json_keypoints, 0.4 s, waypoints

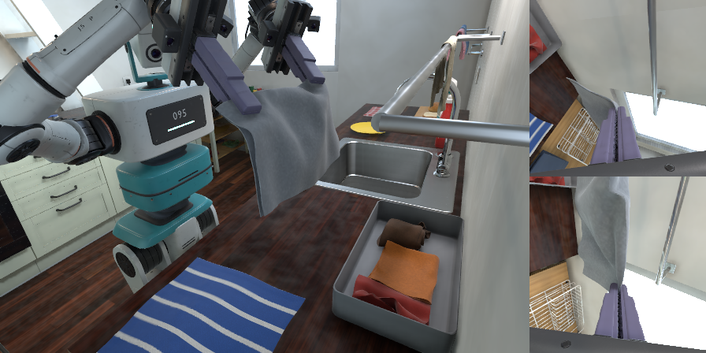R 612 -295 1362, 78 -30 -54, 55 -6 83, 2. L 606 -108 1362, 69 -57 -44, 48 -10 87, 2. Base. Camera 823 -566 1444, -52 73 -44, 83 55 -6
{"right": {"points": [518.0, -259.6, 1427.6, 605.8, -294.8, 1352.9, 618.2, -296.2, 1371.5]}, "left": {"points": [523.1, -38.9, 1414.7, 611.3, -108.8, 1371.5, 600.6, -106.5, 1351.9]}, "base": [0.0, 0.0, 0.000]}

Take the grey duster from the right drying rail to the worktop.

{"right": {"points": [478.0, -180.2, 1343.0, 530.2, -217.4, 1241.0, 546.9, -218.5, 1251.9]}, "left": {"points": [477.4, 39.6, 1326.1, 540.0, -30.9, 1251.2, 524.3, -29.0, 1238.9]}, "base": [-0.1, -0.1, 0.000]}
